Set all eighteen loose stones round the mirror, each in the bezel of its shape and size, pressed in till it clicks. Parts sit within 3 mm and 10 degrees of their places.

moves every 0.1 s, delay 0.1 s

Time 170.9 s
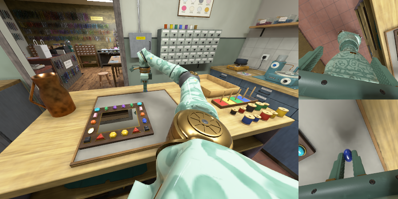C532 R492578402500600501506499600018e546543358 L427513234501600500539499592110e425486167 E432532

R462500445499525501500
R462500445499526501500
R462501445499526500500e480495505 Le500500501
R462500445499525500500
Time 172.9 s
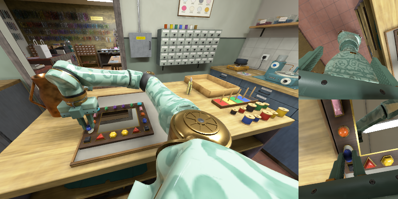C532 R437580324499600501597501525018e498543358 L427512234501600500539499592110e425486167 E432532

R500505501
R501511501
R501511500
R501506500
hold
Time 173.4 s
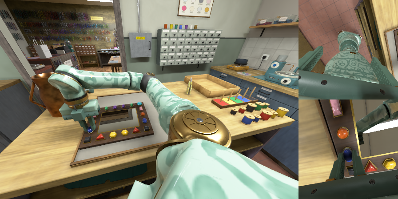C532 R437583324499600500597501525018e499545358 L427512233501600500539499592110e425486167 E432532

hold
hold
R500500500500500500512
hold
hold
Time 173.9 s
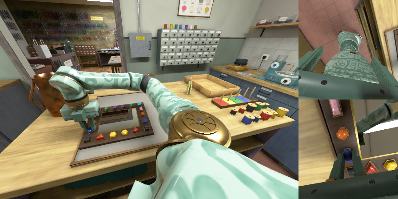C532 R437584325499600501597501525021e499545358 L427512233501600500539499592110e425486167 E432532

hold
R500499499
R500497499
R501494500
R501491500
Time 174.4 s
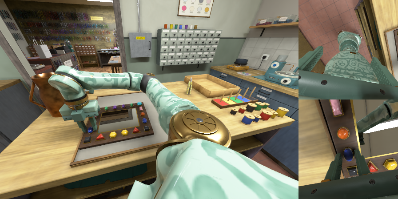C532 R437583324499600501597501525030e499545358 L427512234501600500539499592110e425486167 E432532

R501491500
hold
hold
hold
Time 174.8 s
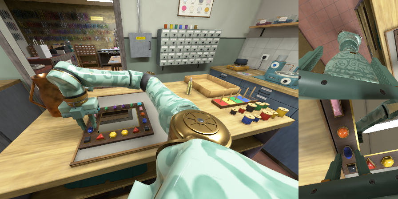C532 R437581325499600501597501525030e499544358 L427512234501600500539499592110e425486167 E432532

R500500500500500500470
hold
hold
hold
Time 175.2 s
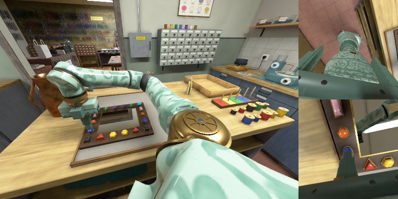C532 R437581325499600501597501525000e499544358 L427512234501600500539499592110e425486167 E432532

R500500499
R500501499
R500506499
R501512500
R501513500
R501514500
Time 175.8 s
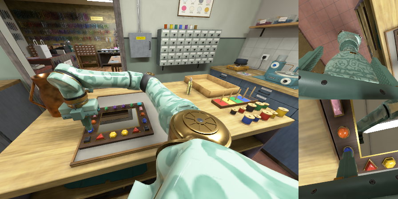C532 R437582325498600501597502525000e499545358 L427512234501600500539499592110e425487168 E432532

R501511500
R501505500
R501502500
hold
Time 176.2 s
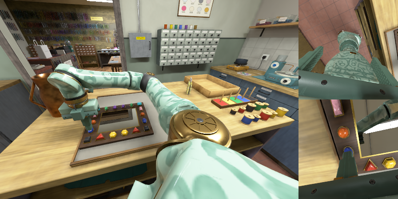C532 R437582325498600501597501525000e499544358 L427513234501600500539499592110e425487168 E432532

hold
R501495498500500499540
R501487496500500499540
R501478492500500500535
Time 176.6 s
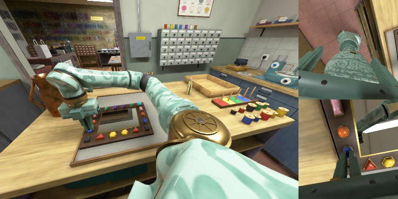C532 R437581324499600501597500525023e498544358 L427512233501600500539499592110e425486167 E432532

R503472488
R504470485
R504470484
R503470484
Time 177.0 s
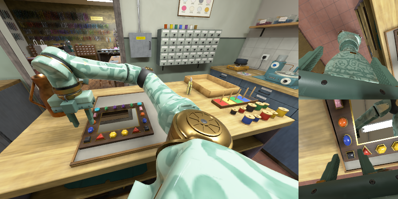C532 R438569319499600501597501525042e496538357 L427512234501600500539499592110e425486167 E432532

R503470486
R502470490
R501472494
R501482497
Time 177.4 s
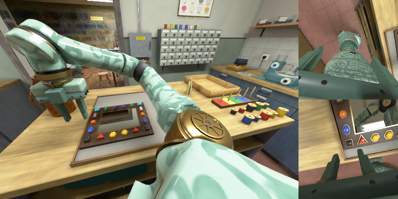C532 R439557314499600501597501525042e493530354 L427512234501600500539499592110e425486167 E432532

hold
hold
hold
hold
